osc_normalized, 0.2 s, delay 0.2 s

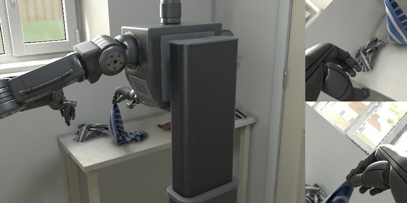R 453 21 1015, 68 20 -70, 67 21 71, 0, tips 13 38 105, 19 43 106, 3 42 106, -11 38 102, -23 39 91. L 439 230 982, 19 -14 -97, -78 58 -23, 30, tips 12 -18 105, 18 -61 105, 3 -60 106, -11 -61 102, -23 -63 92. Base. Camera -795 597 1420, 82 -50 -29, -53 -85 -3

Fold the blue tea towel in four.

[0.000, 0.000, 0.000, 0.000, 0.000, 0.000, 1.00, 0.000, 0.000, 0.000, 0.000, 0.000, 0.000, 0.000, 0.000, 0.000, 0.000, 0.000, 0.000, 0.000, 0.000, 0.000, -0.001, 0.002, 0.000, 0.000, -0.001, -0.005, 0.26, 0.000, 0.000, 0.000, 0.000, 0.000, 0.000, 0.000, 0.000, 0.000, 0.000, 0.000, 0.000, 0.000, 0.000, 0.000, 0.000, 0.000, 0.000]
